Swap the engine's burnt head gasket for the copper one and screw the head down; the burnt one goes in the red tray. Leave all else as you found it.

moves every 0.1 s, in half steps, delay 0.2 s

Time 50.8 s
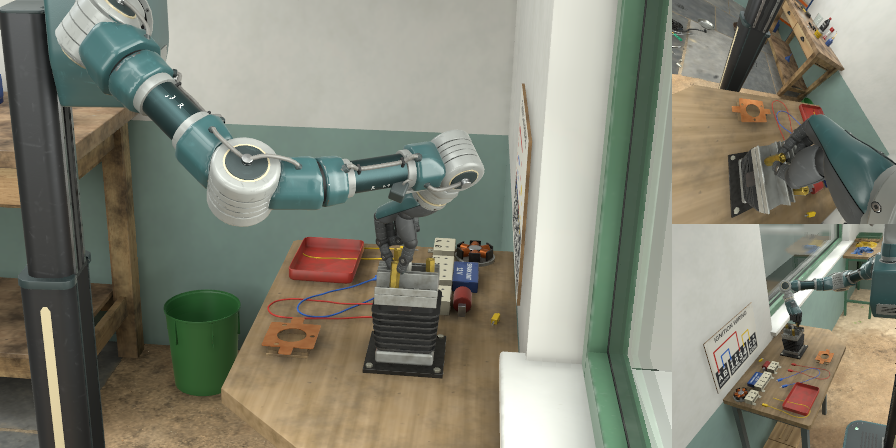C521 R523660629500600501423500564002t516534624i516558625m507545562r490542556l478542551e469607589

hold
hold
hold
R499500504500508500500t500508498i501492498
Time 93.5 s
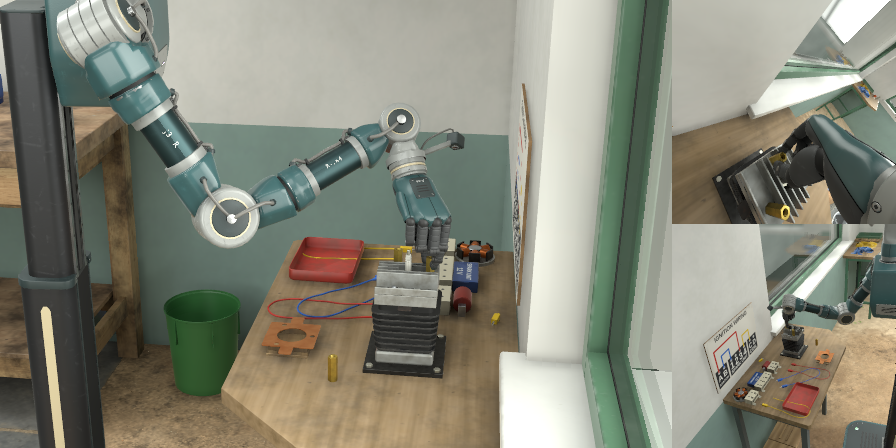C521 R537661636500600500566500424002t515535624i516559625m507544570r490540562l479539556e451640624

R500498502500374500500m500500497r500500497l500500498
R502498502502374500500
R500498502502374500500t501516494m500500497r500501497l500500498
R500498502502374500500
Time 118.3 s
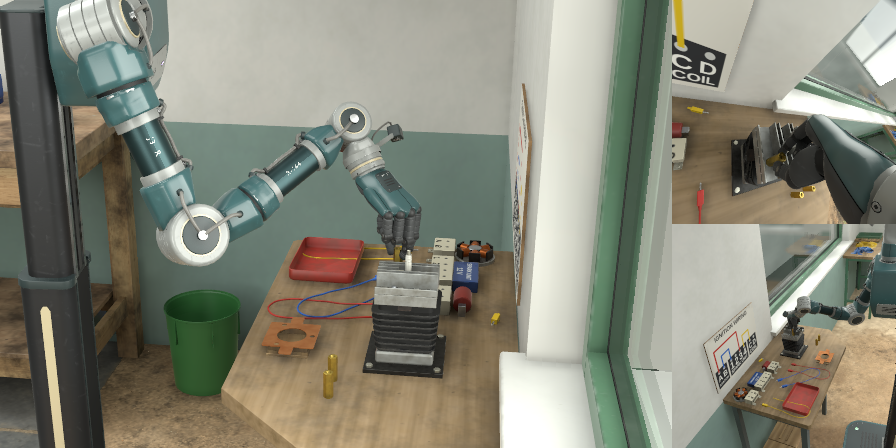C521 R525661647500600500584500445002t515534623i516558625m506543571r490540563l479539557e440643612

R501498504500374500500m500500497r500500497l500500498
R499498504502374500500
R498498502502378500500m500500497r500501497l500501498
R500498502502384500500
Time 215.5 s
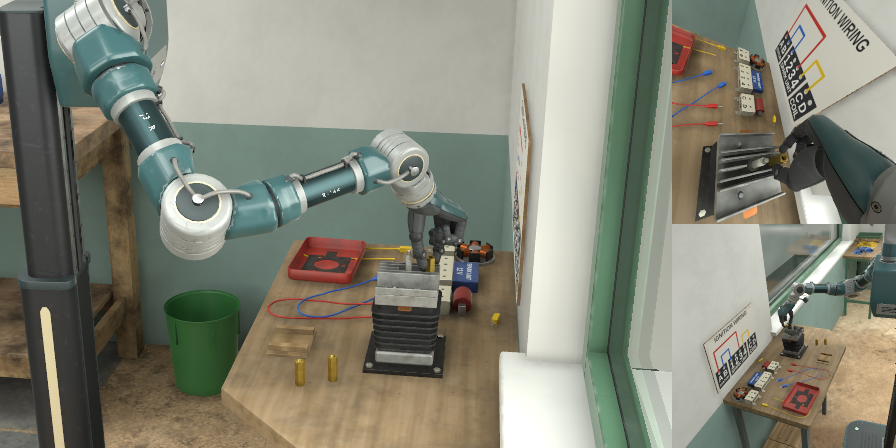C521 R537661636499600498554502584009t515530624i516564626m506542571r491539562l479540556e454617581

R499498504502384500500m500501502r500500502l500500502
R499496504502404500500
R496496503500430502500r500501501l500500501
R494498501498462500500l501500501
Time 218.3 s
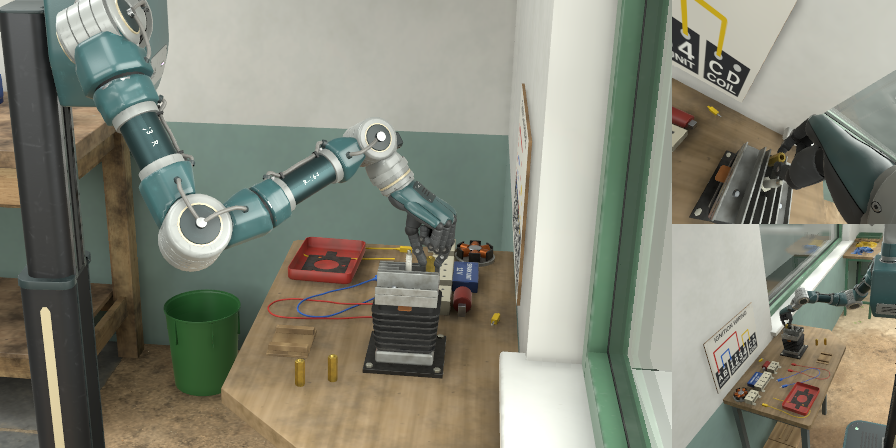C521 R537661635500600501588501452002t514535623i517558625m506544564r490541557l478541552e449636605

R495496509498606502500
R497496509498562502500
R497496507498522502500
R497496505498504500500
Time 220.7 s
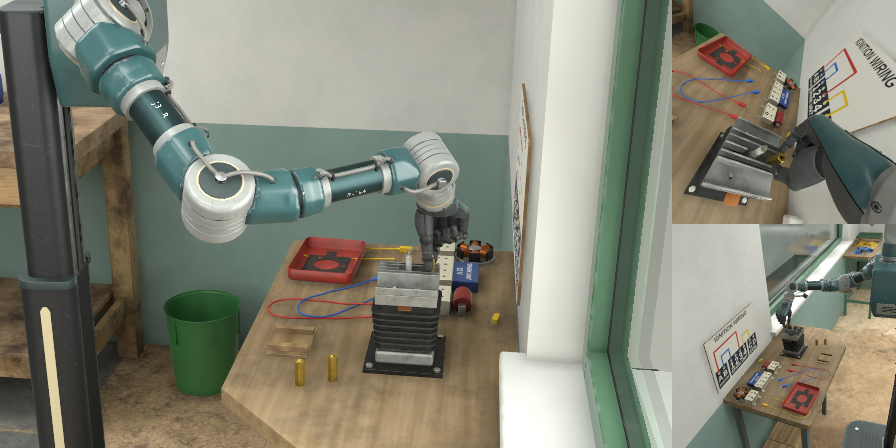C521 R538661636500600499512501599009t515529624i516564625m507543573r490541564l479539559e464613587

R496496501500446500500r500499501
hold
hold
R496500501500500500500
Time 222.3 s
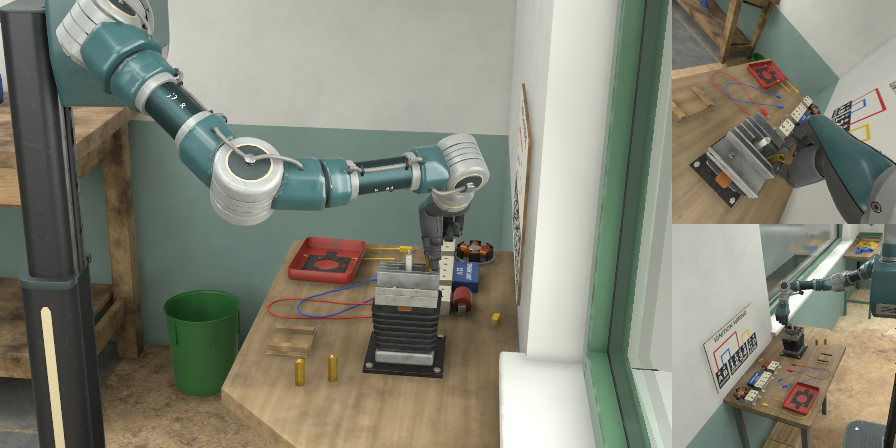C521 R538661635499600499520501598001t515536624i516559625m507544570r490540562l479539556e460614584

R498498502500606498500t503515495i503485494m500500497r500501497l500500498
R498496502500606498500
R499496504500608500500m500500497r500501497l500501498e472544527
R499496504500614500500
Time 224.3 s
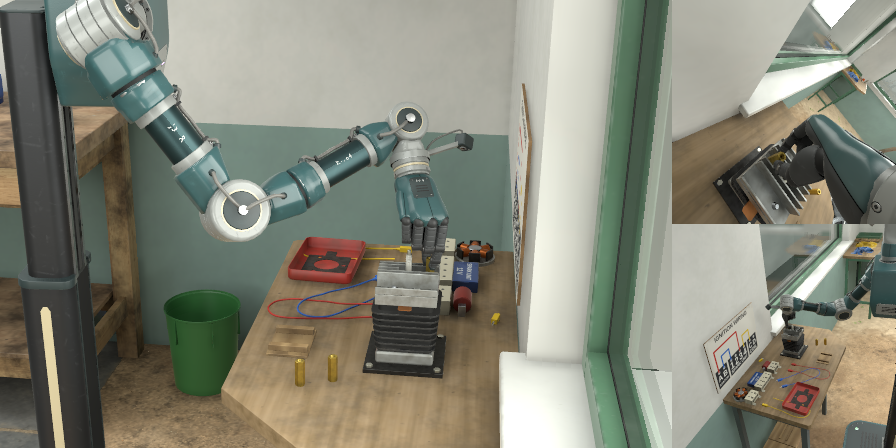C521 R537661636500600501529500404002t515536624i516560625m507545563r489543556l478542551e457636623

R500498500507382507500t500498500i501501500e462496395
R500500500507378509500t500498500i500501500
R500500502505378507500
R500498502502378502500
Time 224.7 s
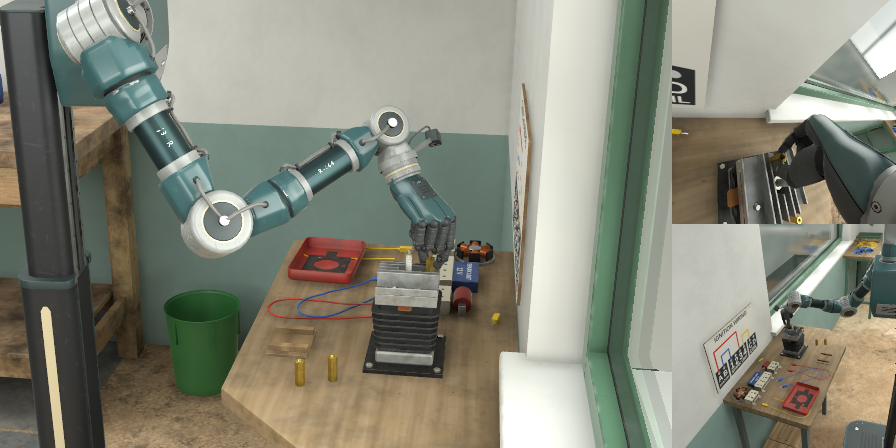C521 R537661636494600503588507452006t515533624i517562625m507545563r489543556l478542551e450635604

R498498502501378496500t500498500i500499500m500500501r500499501l500500501
R498498500503380491500i499500500m500499505r501498503l501498503
R498500500505384491500t500498500
R498500500507388493500i499501500m500499505r500498503l500500503
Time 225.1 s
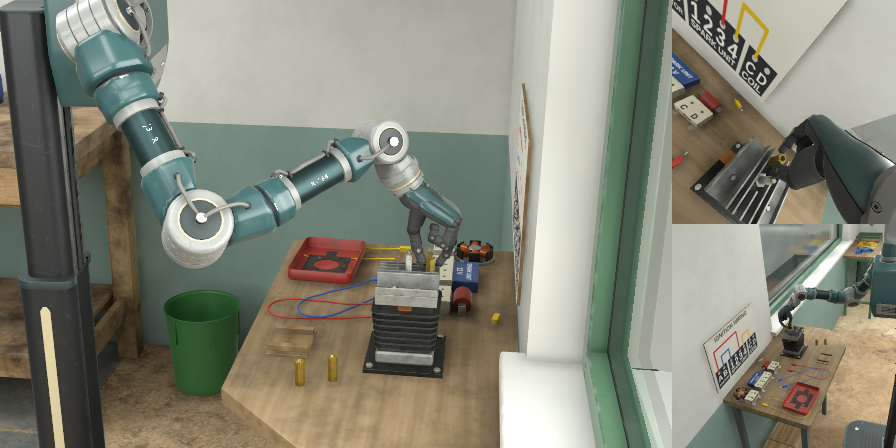C521 R537661636493600498596507525008t515531624i517562625m507545563r490542557l478542552e448627588

R498500500507390495500m499501504r500498503l500500503e541448477
R498500500506390497500i500501500m499501504r500498503l500500503
R500498500502386500500m500500502r500500502
R499500504502382502500m500500502r500500502l500500502
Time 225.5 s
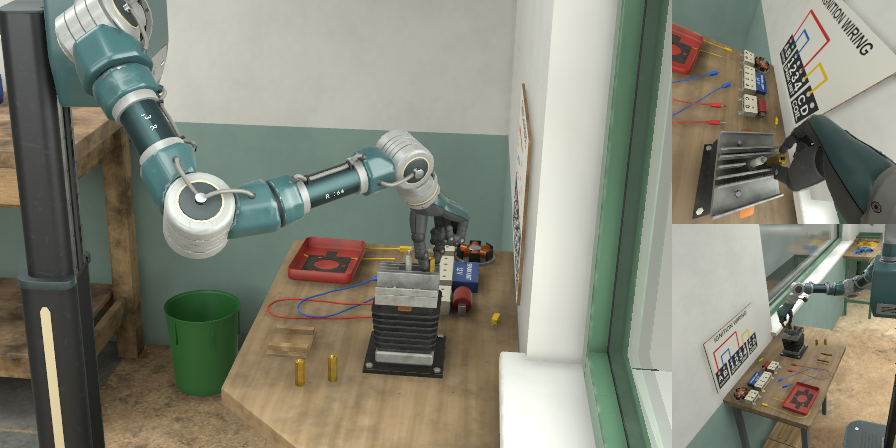C521 R537661636500600499550501587009t515530624i516563625m506544570r490540561l478540556e455618583

R499496504502394500500m500500502r500500502
R496498503502416500500i499500500r500500502
R494498503500446500500m500500502r500501503l501499502
Rr500501502
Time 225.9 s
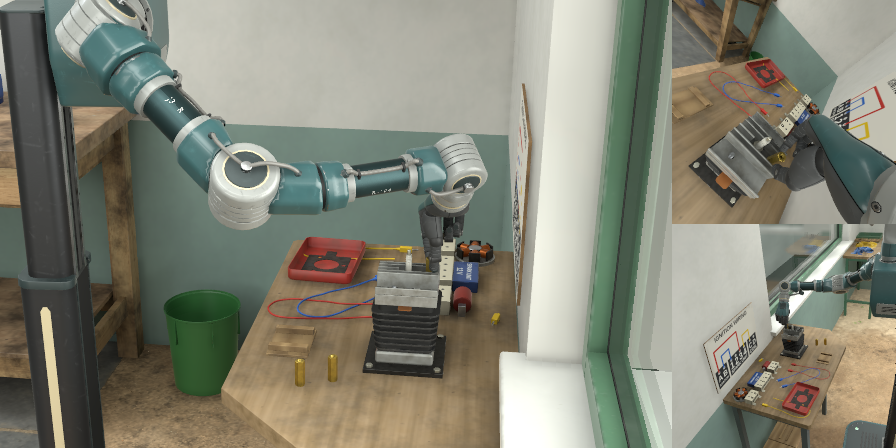C521 R538661636501600500476500597009t515530624i516564625m506544572r490539564l478540558e470611594

R496498501m500499501l501499501
hold
hold
hold
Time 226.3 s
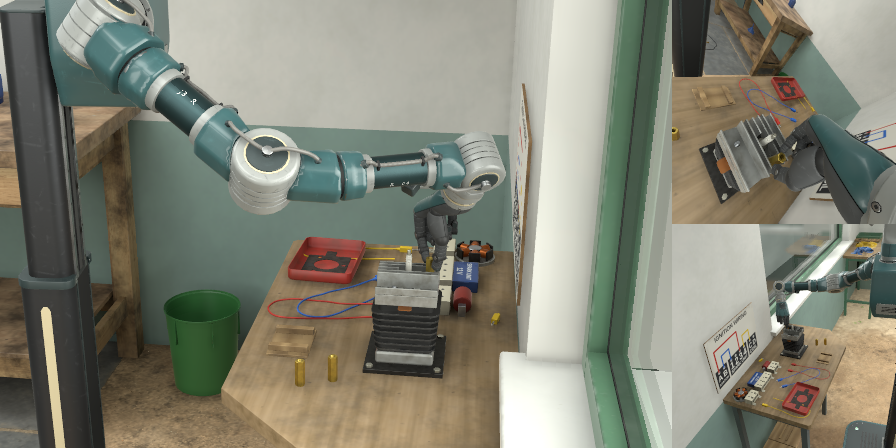C521 R537661636500600500460500592009t515530624i515564625m506544574r490540566l479539560e472610596

Rt500503500i500497500
R498498502500502500500t500504500i501495500
R498498502500506500500t500504500
R498498502500512500500t500504500i501496500
R498500500500530500500t500505498i500495498r500500499l500500499
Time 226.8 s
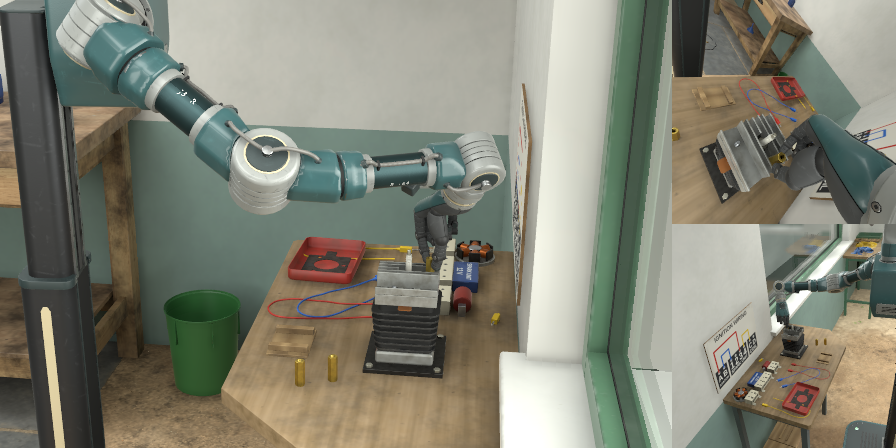C521 R538661636500600500462500593004t515533624i516560626m506543574r490540566l479539560e472610596

R498500500498554500500t501511496i501489496m500500497r500500497l500500497
R496500501498586500500t502516494i503484493
R496498501500608500500t502514495i503485494m500500497r500500497l501500497e422532437
R496496501502614500500t502515495i502485494m500500497r500500497l501501497e421532447
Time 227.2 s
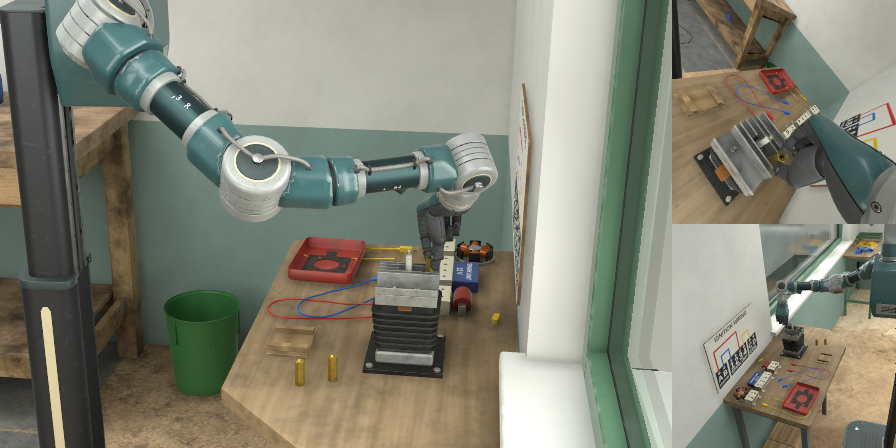C521 R538661636500600499489501599002t515535624i516559625m506543572r490540564l479539558e464614589

R496496501500610500500m500500497r500500497
R496498503500606498500m500500497r500500497l500500498e443532484
R497496505500604498500m500500497r500500497l500500498
R497496505500606498500
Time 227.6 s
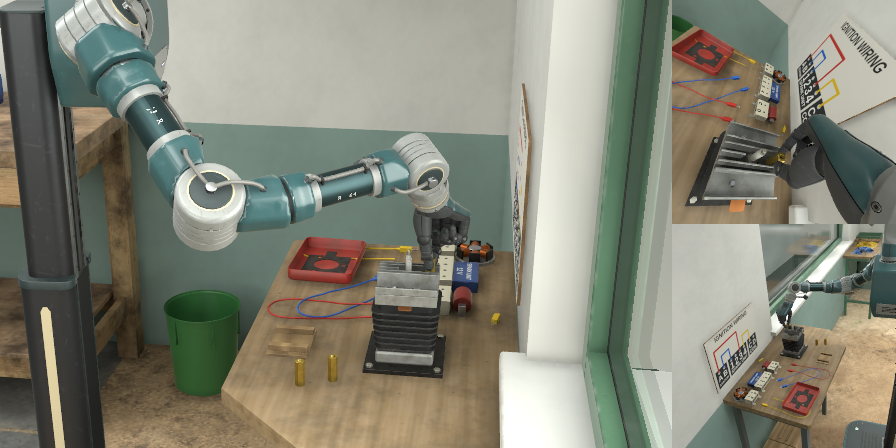C521 R538661635499600500562501578001t514535623i516559625m507544569r490540560l479540555e450620581

R497498505500612500500t504514495m500500497r500501498l500501498
R497496505500620500500
R497496505500624500500m500500497
R497496505498626500500m500501498r499501499l500501499
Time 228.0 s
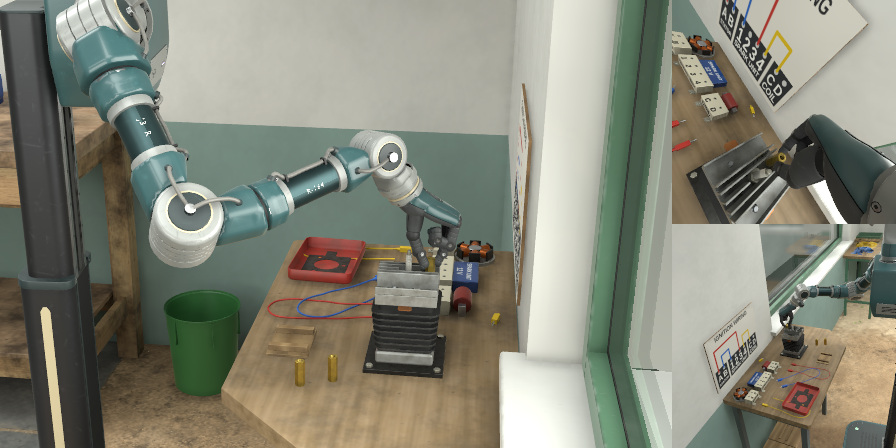C521 R537661635499600501599501514001t514535623i516559625m507544565r491540558l479540552e445630589

R497498507498626500500
R497498507498626502500
R497496507498616502500t504515495r500502499
R497496507498598502500
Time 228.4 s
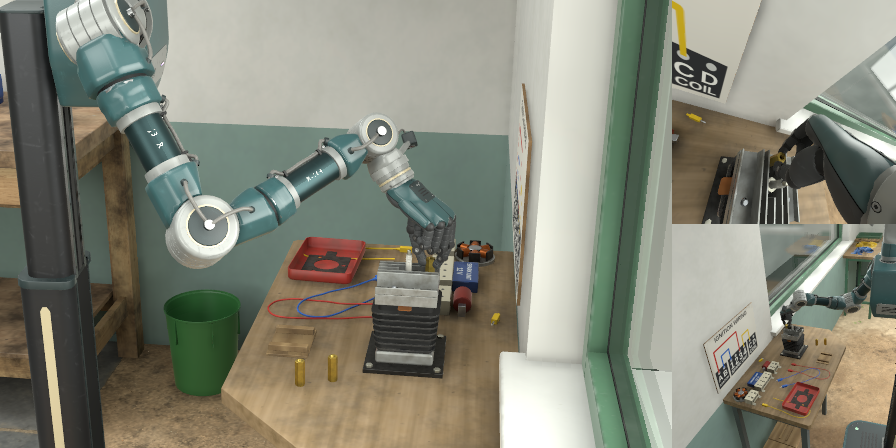C521 R537661636500600501574501432002t514535623i516559625m507545563r490541557l478542551e452637612

R497496507498560502500
hold
hold
hold
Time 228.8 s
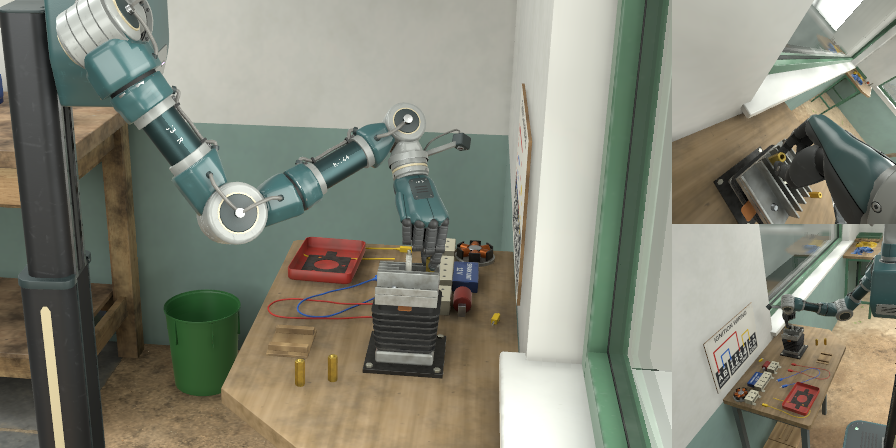C521 R537661636500600501525501403002t514535623i516559625m507545563r490543556l478542551e458636625

R499496504498492500500t503510497i502489497
R499496504500478500500t501503499i501497499
R500496502502440502500t500499500i500501500e479504443
R502498502505404503500t500498500
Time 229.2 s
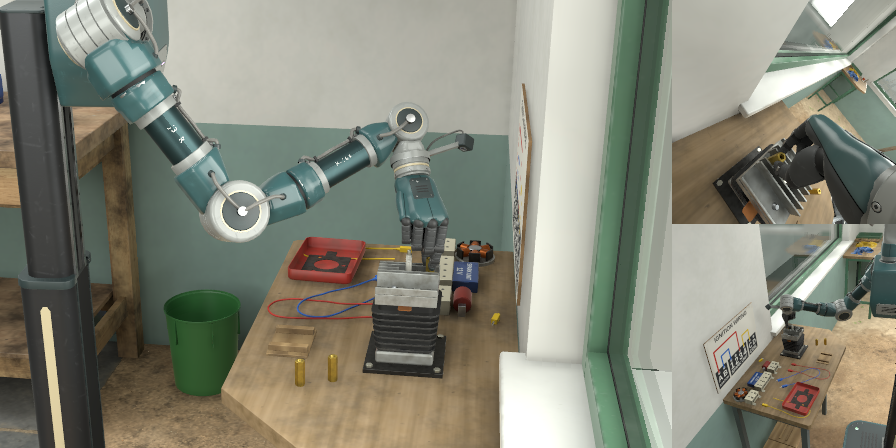C521 R537661636500600500528500404002t515535624i516559625m507545563r490543556l478542551e457636624

R500498500507384507500t500498500i500501499
R498500500507380509500t500499500e468484396
R500498502505378507500t499499500
R501500504502378502500
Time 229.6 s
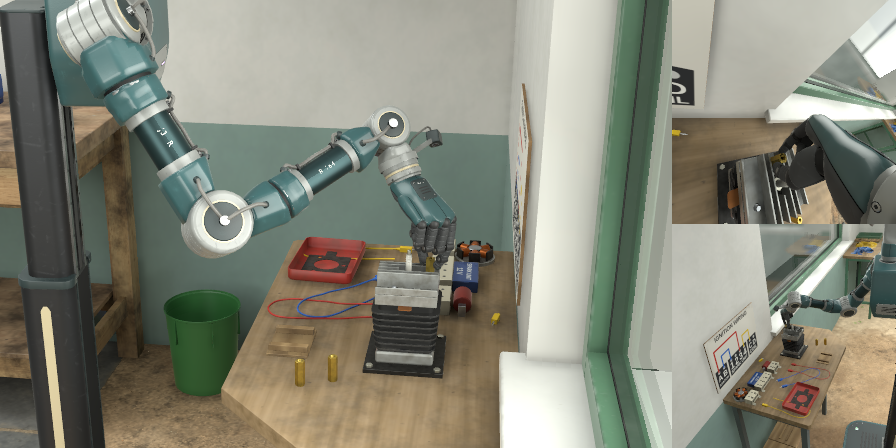C521 R537661636495600503581506442006t515532624i516562625m507545563r490543556l478542551e450635605

R501498504501378496500m500500502r500499502l500499501
R496500503503380491500t500499500i499501501r500498504l500500503
R496498501505384491500r500499504l500500503
R498500498507388491500m500500502r500500502l500500502
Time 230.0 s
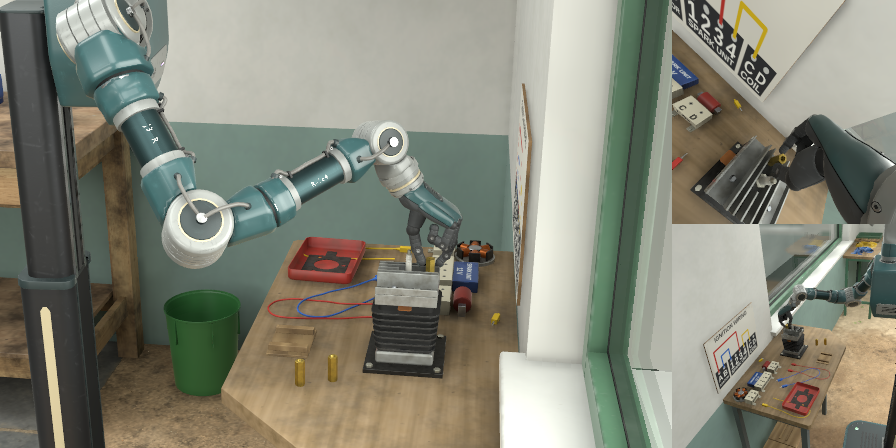C521 R537661636493600498597507524008t514531624i516562624m507545564r490542557l478541552e448628588

R500500500505390495500t501499500r500500502l500500502
R500500502504390497500i500501500m500498505r500499504
R501498504504388499500m500499504r500499505l501498503
R499498504502384500500r500499503l501498503
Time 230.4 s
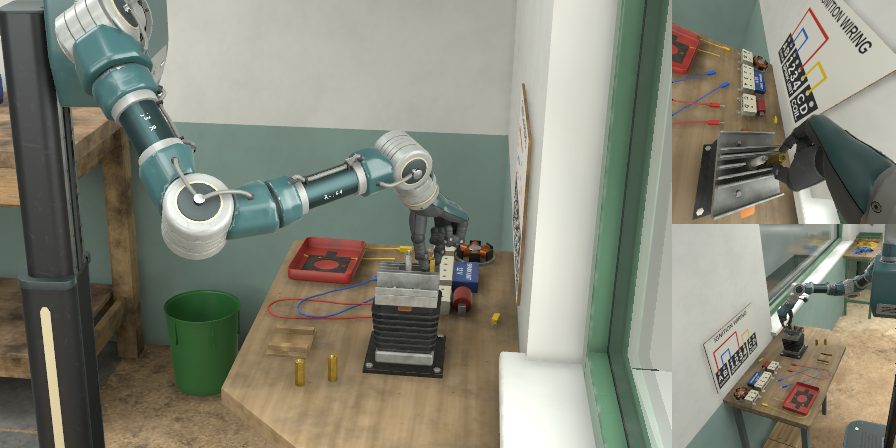C521 R537661635499600498551502586009t515530624i515563625m507544566r490541561l478541555e454619584

R498498502502396500500m500500502r500500502l501499503
R496498503500416500500m499500502
R494498503500448500500m499500502r500500501
R496498503500476500500m500500502l500500501
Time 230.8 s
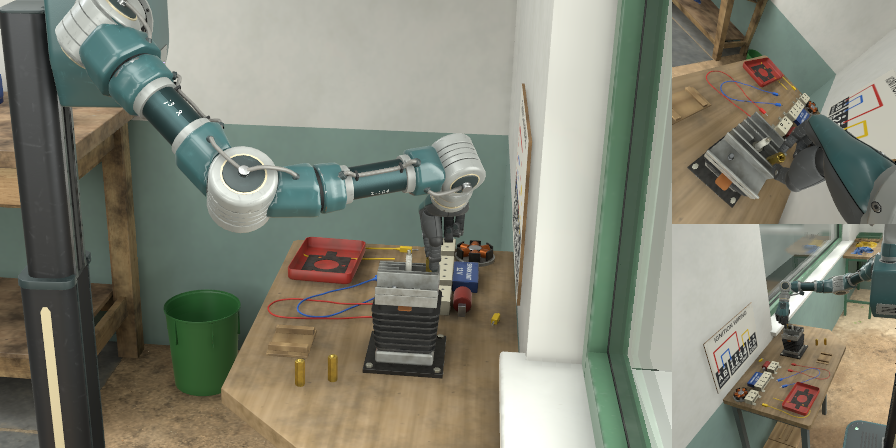C521 R538661636500600500479500598009t515530624i515565626m507543570r490540565l479539558e469612594

Rm500500502
Rm500500502
R498498502m500501502
R498498502
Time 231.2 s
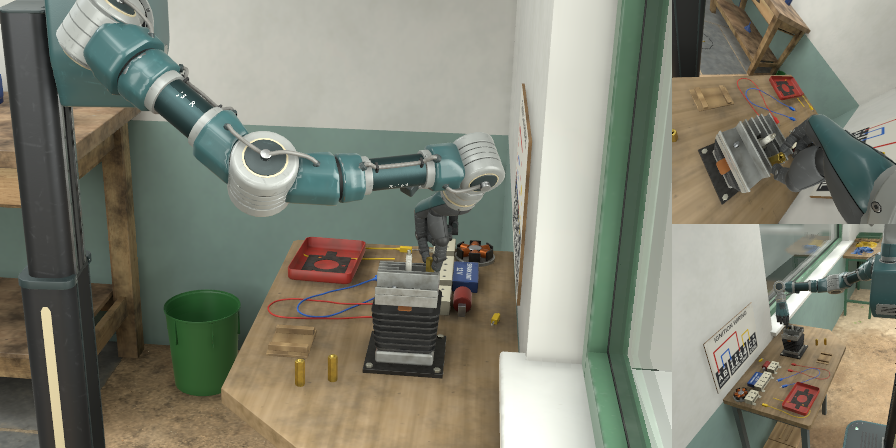C521 R538661636500600500463500593009t515530624i515565626m506543574r490540566l479539559e472611596

hold
R498498500
hold
hold
hold
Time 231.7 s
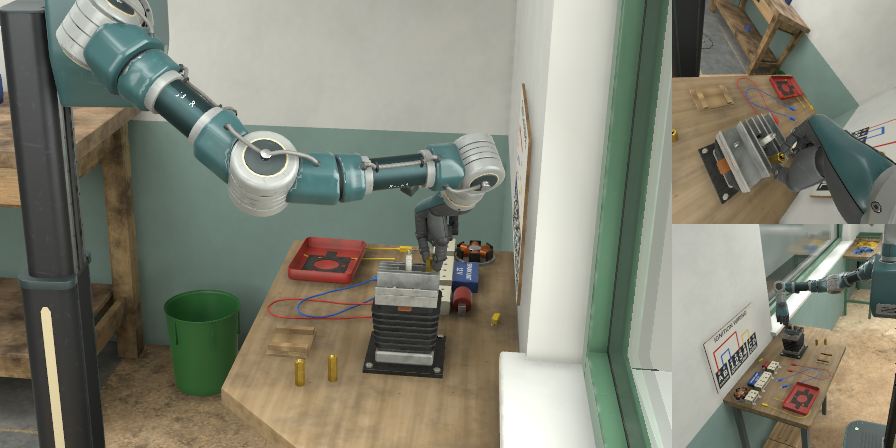C521 R538661636500600500463500593009t515530624i515565626m506544574r490540566l479539559e472611596

R496498503500502500500t500502501i500496500
Rt500503501i501495500
R496498501498506500500t500504500i501494500
R498498502498510500500t500501500i500498500
R498500500500530500500t500505498i500494498m500500499r500500499l500500499
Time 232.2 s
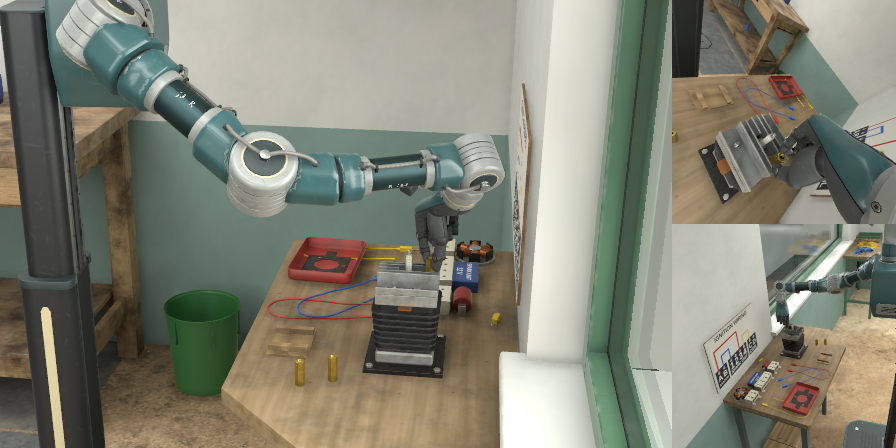C521 R538661636500600500465500594005t515533625i516561626m506544574r490540566l479539559e471611596

R498500500500554500500t501510497i502489496m500500497r500500497l500500498
R496500499500586500500t502516494i503484493l501500497
R496498501500610500500t502515495i503484494m500500497r500500497
R496498501500616498500t502515495m500500497r500500497l501501498e417544458
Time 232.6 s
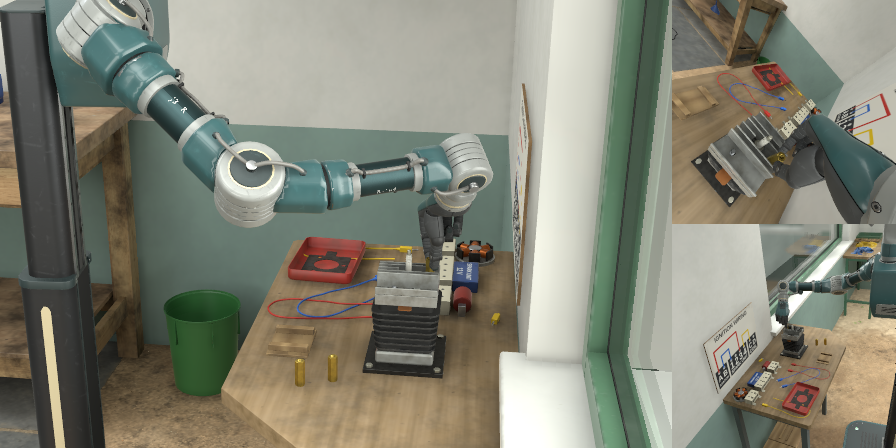C521 R538661636499600499500501600002t515535624i516559625m506544572r490540563l479539558e463616590

R496496501500614498500i502484494m500500497r500500497l500500498
R496496503500612500500m500500497r500500497l500500498e440540493
R496496503500610500500m500500497r500500497l500500498
R496496503500612498500
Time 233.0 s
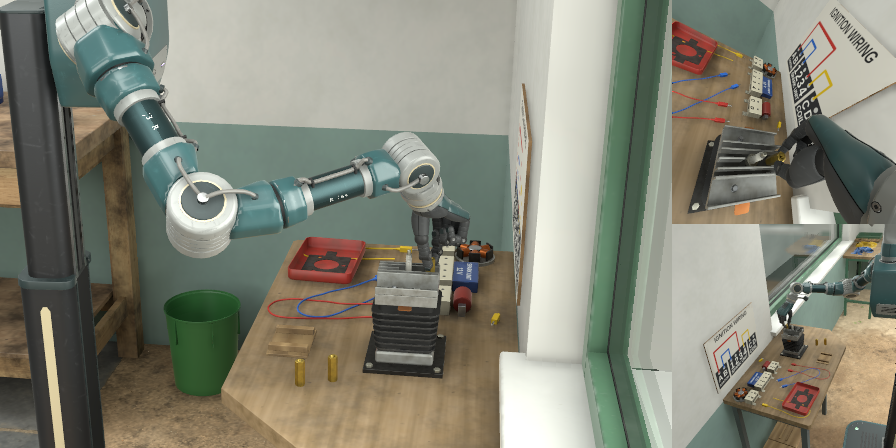C521 R537661635499600500572501569001t514536624i516559625m507544568r490540560l479540555e448624584

R497496505500620498500t503514495m500500497r500501498l500501498
R499496504500626498500
R499496504500628500500m500500497r499501498l500501498
R497496505498628500500
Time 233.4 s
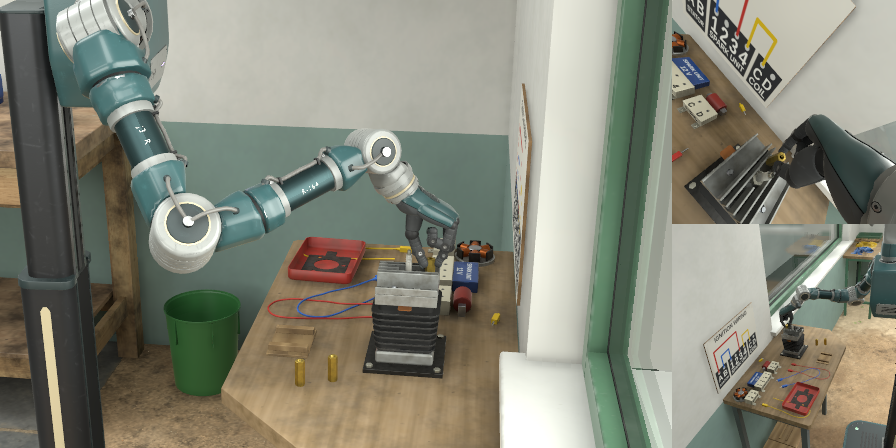C521 R537661635499600501600501494002t515535624i516559625m507544565r491541558l479541552e444634594

R497498505498628500500
R497496505498622500500t503515495m500501499r500502499
R497496505498608502500
R497496505498582502500
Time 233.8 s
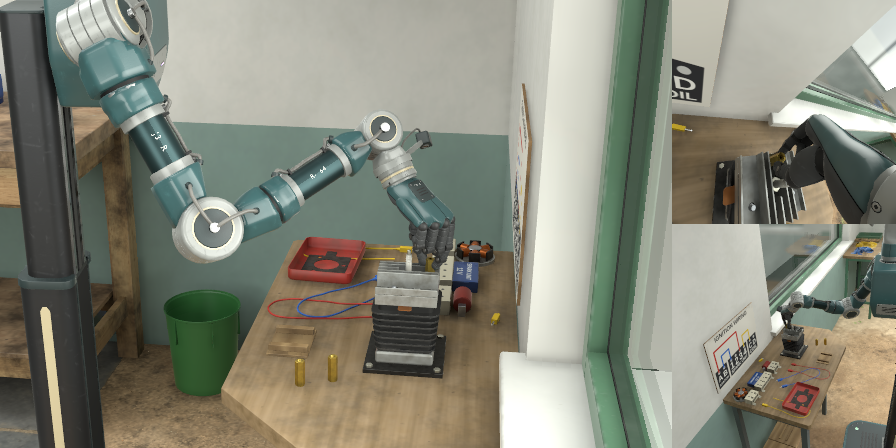C521 R537661636500600501551501414002t515535624i516559625m507545563r490542556l478541551e452639618

R497496505498544500500
hold
hold
hold
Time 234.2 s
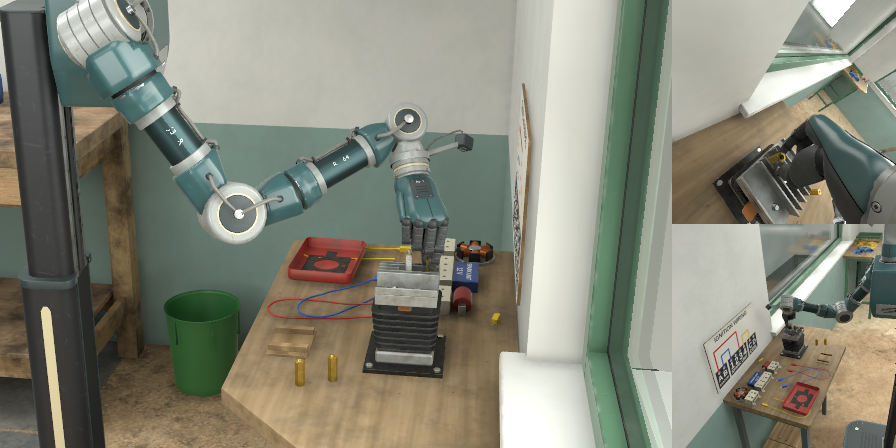C521 R537661636500600501525501403002t515535624i516559625m507545563r490543556l478541551e457637628

hold
R499496504
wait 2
R499496504500492500500t502509497i502492497
R499496504502478500500t500501500i500499500
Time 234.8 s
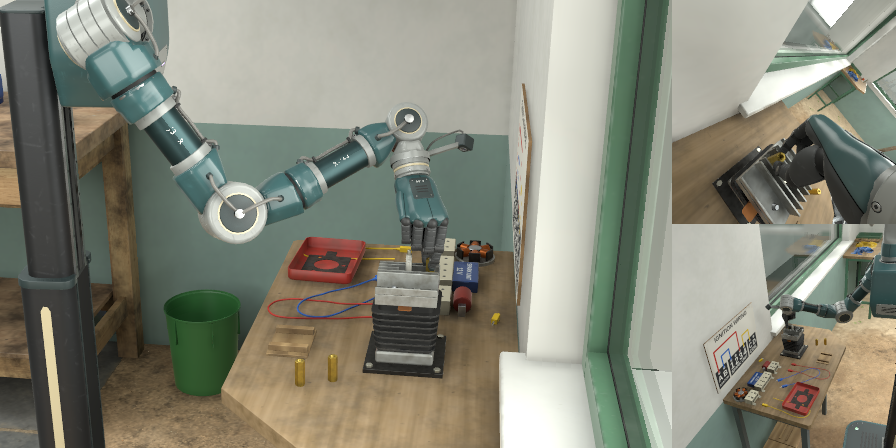C521 R537661636500600500525500403002t515535624i516559625m507545563r490543556l478541551e457637628

R500496502504442501500t500499500i500501500e480506446
R502496500505406503500t500498500
R500498500505384505500t500497500i500501499
R500500500507380507500t500498500
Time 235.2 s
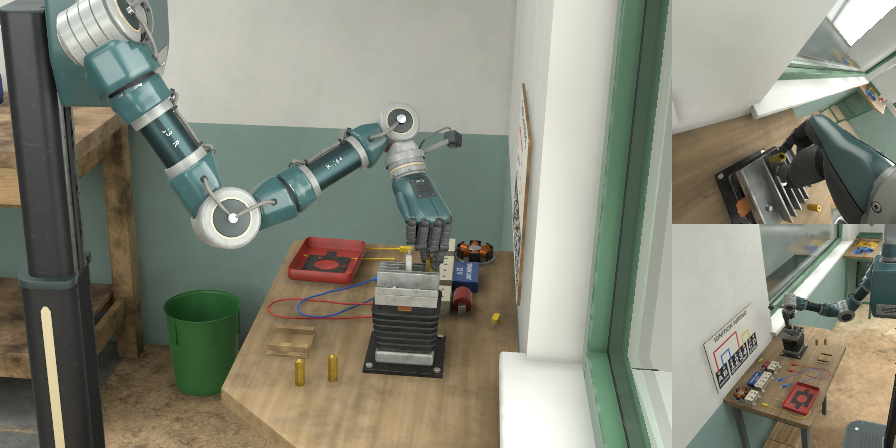C521 R537661636498600502559503420005t515533624i516561625m507545563r490543556l478541551e453638618

R500500502505380507500e479476400
R500500502503380504500
R498498502501380496500t500499500i500501500m500499504r500499504l500500502
R498498500503380491500t500498500l500499503
